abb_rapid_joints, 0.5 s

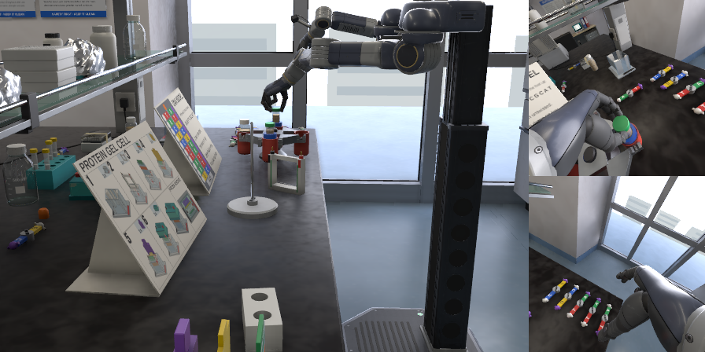R joints 99 96 -77 103 56 -84 93, 397 -585 316, 32 -7 -95, 9 -99 10, 96, tips 15 -12 123, 24 106 124, 6 106 125, -10 40 66, -21 39 60. L joints -41 87 -100 34 61 -55 85, 485 -361 165, -2 -30 -95, -99 16 -3, 26, tips 15 -25 124, 23 -67 125, 6 -64 124, -10 -44 55, -22 -42 51. Torso joints 643. Base. Camera 421 1858 545, 5 -96 -28, -100 -5 0
T_ROB_R: MoveAbsJ [99.4,96.1,-76.6,102.6,56.2,-83.8,92.7], vmax, fine, tool0;
T_ROB_R: g_MoveTo 96.0;
T_ROB_R: Set_thumb [14.7,-11.9,123.0];
T_ROB_R: Set_index [24.0,106.0,124.2];
T_ROB_R: Set_middle [6.3,106.4,125.4];
T_ROB_R: Set_ring [-10.2,40.3,66.0];
T_ROB_R: Set_little [-21.2,39.2,59.6];
T_ROB_L: MoveAbsJ [-40.9,87.0,-100.0,34.2,61.4,-54.7,84.9], vmax, fine, tool0;
T_ROB_L: g_MoveTo 25.6;
T_ROB_L: Set_thumb [15.5,-24.9,124.3];
T_ROB_L: Set_index [22.8,-66.5,125.3];
T_ROB_L: Set_middle [6.2,-64.3,124.4];
T_ROB_L: Set_ring [-10.1,-43.6,55.4];
T_ROB_L: Set_little [-22.0,-42.0,50.6];
Set_torso [642.7];
Set_base [0.0,0.0,0.0];

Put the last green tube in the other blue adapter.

T_ROB_R: MoveAbsJ [99.4,95.8,-76.9,102.8,55.8,-83.6,92.9], vmax, fine, tool0;
T_ROB_R: Set_thumb [14.9,-12.4,122.8];
T_ROB_R: Set_index [23.9,106.2,124.4];
T_ROB_R: Set_middle [6.4,106.2,125.1];
T_ROB_R: Set_ring [-10.3,41.0,66.0];
T_ROB_R: Set_little [-20.8,39.3,59.7];
T_ROB_L: MoveAbsJ [-41.5,85.6,-102.2,33.3,61.8,-52.5,86.1], vmax, fine, tool0;
T_ROB_L: g_MoveTo 28.9;
T_ROB_L: Set_thumb [15.5,-22.6,124.4];
T_ROB_L: Set_index [22.8,-69.3,125.3];
T_ROB_L: Set_middle [5.9,-66.7,124.5];
T_ROB_L: Set_ring [-10.2,-43.9,55.0];
T_ROB_L: Set_little [-21.5,-42.0,50.6];
Set_torso [645.5];
Set_base [0.0,-0.1,0.0];
